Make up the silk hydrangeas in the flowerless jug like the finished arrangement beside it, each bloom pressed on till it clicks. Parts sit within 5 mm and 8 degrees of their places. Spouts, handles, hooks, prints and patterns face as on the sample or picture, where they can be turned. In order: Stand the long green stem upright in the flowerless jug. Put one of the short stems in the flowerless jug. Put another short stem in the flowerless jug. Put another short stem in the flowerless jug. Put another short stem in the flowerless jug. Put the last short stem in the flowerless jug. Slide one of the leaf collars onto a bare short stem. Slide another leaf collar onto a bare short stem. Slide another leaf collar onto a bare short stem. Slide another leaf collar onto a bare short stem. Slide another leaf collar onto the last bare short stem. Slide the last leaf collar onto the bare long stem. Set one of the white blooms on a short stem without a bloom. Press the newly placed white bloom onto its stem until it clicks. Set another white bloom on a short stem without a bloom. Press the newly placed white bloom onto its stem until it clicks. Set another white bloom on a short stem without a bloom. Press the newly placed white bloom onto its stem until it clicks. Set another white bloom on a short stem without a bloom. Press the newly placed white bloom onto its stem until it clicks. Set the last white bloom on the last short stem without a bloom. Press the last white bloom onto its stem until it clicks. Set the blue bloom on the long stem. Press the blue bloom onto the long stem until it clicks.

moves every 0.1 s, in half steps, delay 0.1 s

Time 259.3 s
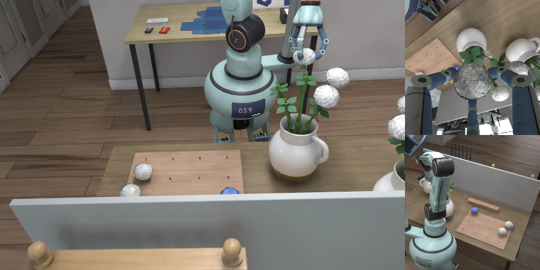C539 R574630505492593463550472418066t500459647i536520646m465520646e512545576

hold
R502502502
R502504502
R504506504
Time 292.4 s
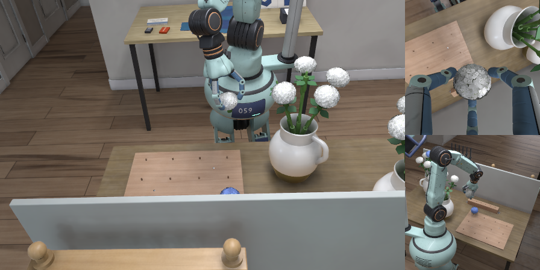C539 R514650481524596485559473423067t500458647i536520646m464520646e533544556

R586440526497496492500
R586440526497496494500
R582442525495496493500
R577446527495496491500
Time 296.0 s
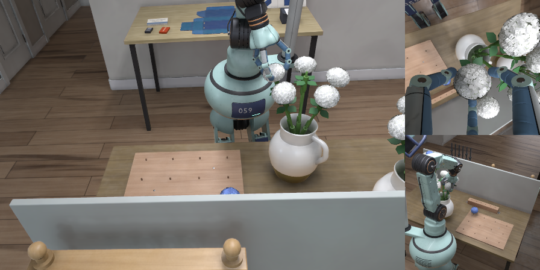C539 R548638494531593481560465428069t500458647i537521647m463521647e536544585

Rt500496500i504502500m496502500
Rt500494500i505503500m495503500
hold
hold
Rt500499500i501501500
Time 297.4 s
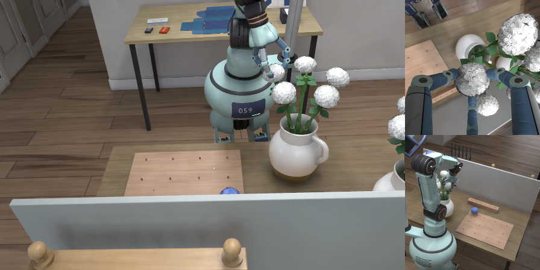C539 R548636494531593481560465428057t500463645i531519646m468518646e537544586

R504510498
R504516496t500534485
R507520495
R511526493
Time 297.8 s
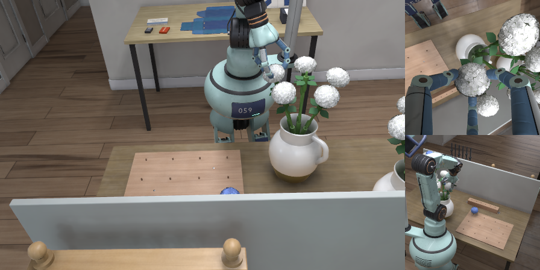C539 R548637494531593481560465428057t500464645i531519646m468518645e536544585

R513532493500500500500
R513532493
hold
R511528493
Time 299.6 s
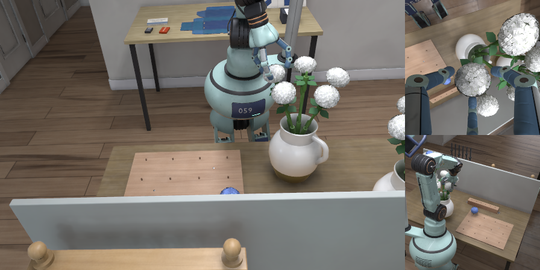C539 R548637494531593481560465428076t500454646i540523647m460523647e537544585

R491474505
R483460506
R476454499502500502500t500499501i501501500m499501500
R459466469507496507500
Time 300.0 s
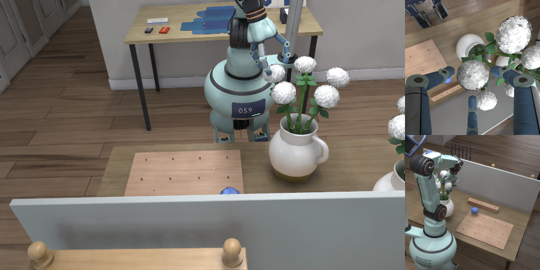C539 R545630495531593481560465428076t500454646i540523647m460523647e539545589

R445490437513492510500t500498501i502501500m498501500
R441520421513492510500t500499500
R442544423511492509500
R451564438505494509500
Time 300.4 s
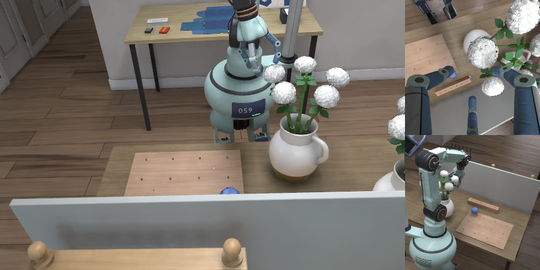C539 R534630482526596490566475429079t500453647i541524647m459524647e536543566

R456580447503498506500t500499500
R459586451502498504500
R461586451502498504500
R461588451502498504500
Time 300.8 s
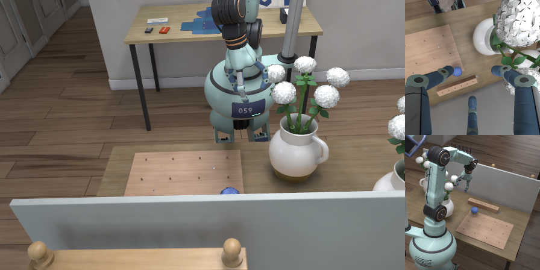C539 R524647470523597494569480430080t500452647i542524647m458524647e530546545

R463586454t500499500i501501500m499501500
R463588454500500504500
R465590452501500506500t500499500
R471590452501500508500
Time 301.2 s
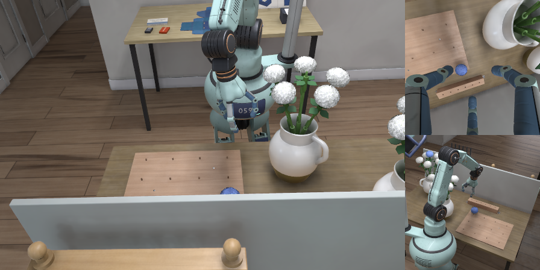C539 R516666460520598496570483431082t500451647i542524647m458524647e524555526

R477592453501502510500t500498500i502501500m498501500
R483596454503504512500
R491594455502506514500t500498500i502501500
R497594455502508516500
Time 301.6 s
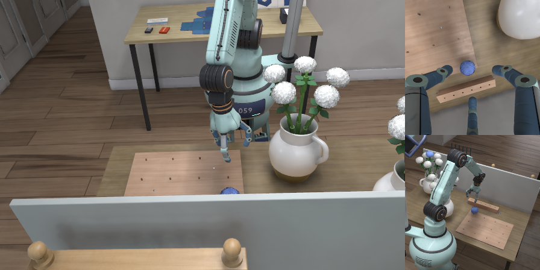C539 R511686450513599499570490429085t500450647i543525647m457525647e521567510

R499594458500508516500t500499500i501501500m499501500
R500590464500508514500
R501580470501506510500
R500560482499504506500i501500500
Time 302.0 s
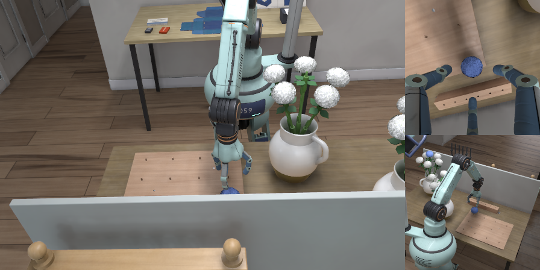C539 R510706441502600500566499425087t500449647i544526647m456526647e521581496

R501536494
R500516500498500502500
hold
hold
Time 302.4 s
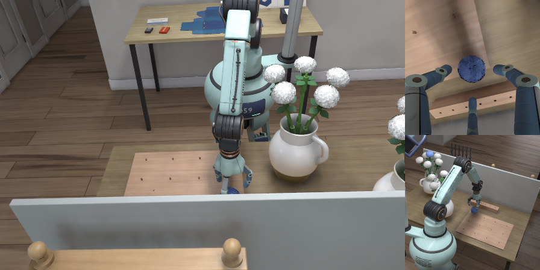C539 R510713440500600500566500425087t500449647i545526647m456526647e521584494

hold
R500506500i499500500m500499500
R500514502
R500526504t500504500i495497500m505497500
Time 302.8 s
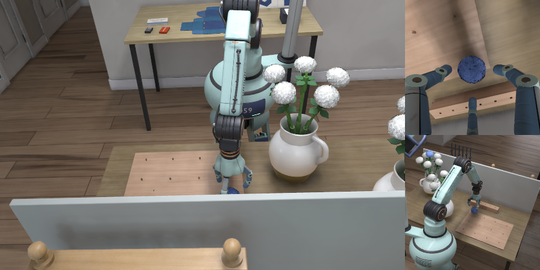C539 R510715440500600500566500425087t500449647i544526647m455526647e521585494

R500536504i496498500m504498500
R500540502i496498500m504498500
R500538500t500502500
R500530502t500504499i495497499m505497499
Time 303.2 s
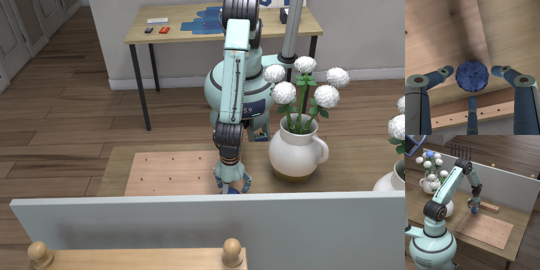C539 R510723440500600500566500425078t500452647i540524647m459523647e520590490

R500520500t500501500i500499500m501500500
Ri501500500m499500500
Rm498501500
Rt500505500i496498500m504497500
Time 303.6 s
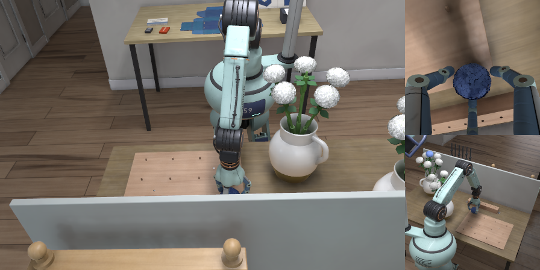C539 R510725440500600500566500425076t500453647i540523647m460523647e520592489

Rm504498500
Rt500505500m504498500
Rt500505500i496498500m504498500
Rt500501500i499500500m505497500
Rt500502500i498499500m502499500
Rt500505499i493496499m506496499
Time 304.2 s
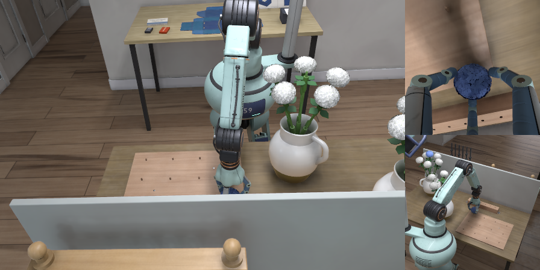C539 R510725440500600500566500425067t500458647i536521647m465521647e520592489

Rt500508498i490494498m508495498
Rm509495498
hold
Rt500506499
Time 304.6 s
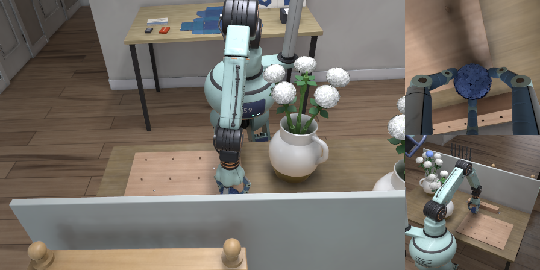C539 R510725440500600500566500425065t500460646i535521647m465520647e520592489

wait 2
R500496500
R500488500
R500476500
R500466500
R500462500
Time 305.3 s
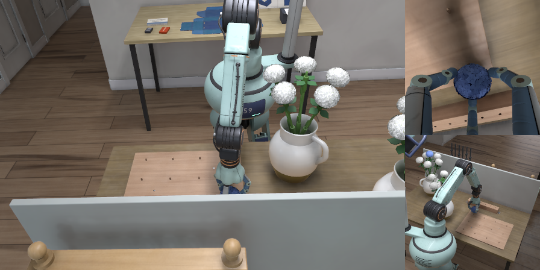C539 R510722441500600500566500425065t500460647i535521647m465520647e521588491

R500464500
R500472500
R500482500
hold
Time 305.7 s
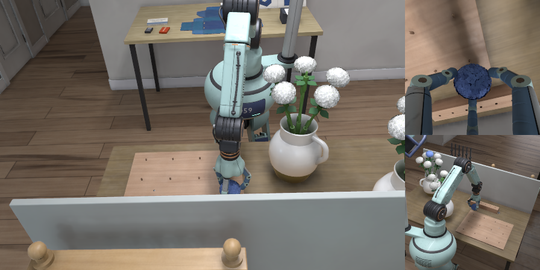C539 R510715440500600500566500425065t500460646i535521647m465520647e521584494

hold
R500500500
hold
R500498500
R501490506
R503476512502500500500
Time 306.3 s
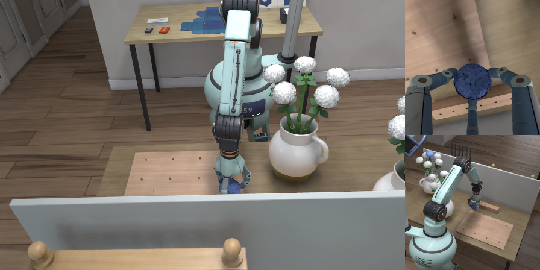C539 R510714441500600500566500425065t500460647i535521647m465520647e521583495

R505454525
R508434535
R509416543502498498500
R509410547
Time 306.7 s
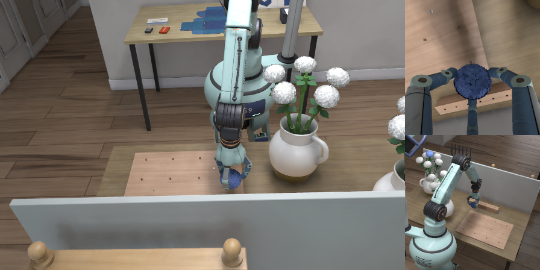C539 R511702447500600500566500425065t500460647i535521647m465520647e523572504

R509406547
R511408548504500500500
R512406550
R513406548504498498500
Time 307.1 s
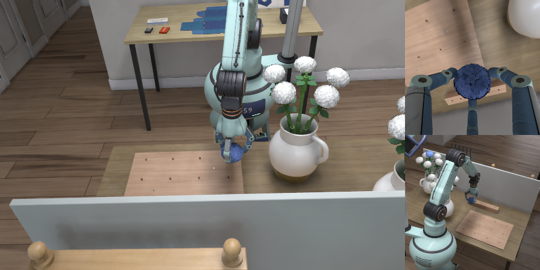C539 R513682457500600502566501425065t500460647i535521647m465520647e526558520

R515404542
R520404536
R526404533
R531404530504498500500
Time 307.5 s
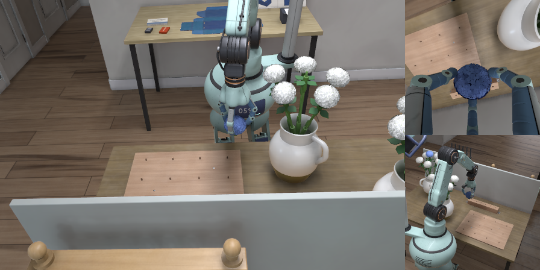C539 R517661467501600502567501426065t500460647i535521647m465520647e530549537

R535402524
R538404516502498498500
R543404511500498498500
R547406509
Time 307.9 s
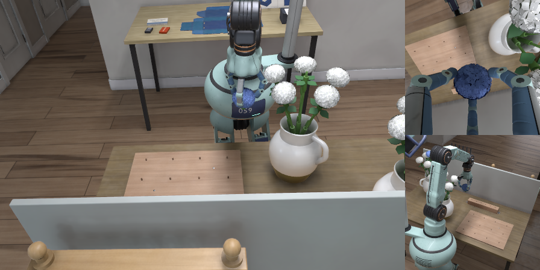C539 R525640472501600503568502427065t500460647i535521647m465520647e533545551

R555412508500498500500
R566418507
R580436505500500500500
R592450504498502500500
